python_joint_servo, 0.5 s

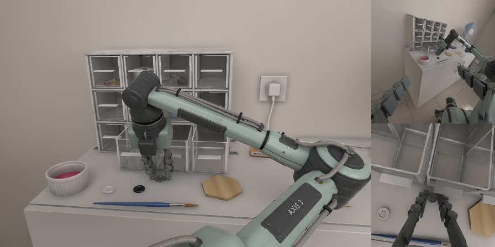R joints 71 89 -48 123 79 -104 -106, 440 -462 23, 29 -29 -91, -71 -71 0, 27. L joints 58 30 -12 115 -74 85 12, 465 37 204, 7 -95 -32, -90 -20 40, 116. Torso joints 165. Camera -42 -172 339, 75 -58 -33, -62 -79 -2
right.servo_j([1.244, 1.559, -0.840, 2.153, 1.371, -1.818, -1.851])
right.gripper.move(0.027)
left.servo_j([1.015, 0.530, -0.211, 2.001, -1.295, 1.483, 0.211])
left.gripper.move(0.116)
torso.move(0.165)

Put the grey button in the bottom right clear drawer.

right.servo_j([1.284, 1.570, -0.799, 2.156, 1.418, -1.879, -1.868])
right.gripper.move(0.015)
left.servo_j([1.007, 0.531, -0.210, 2.005, -1.296, 1.481, 0.207])
torso.move(0.167)
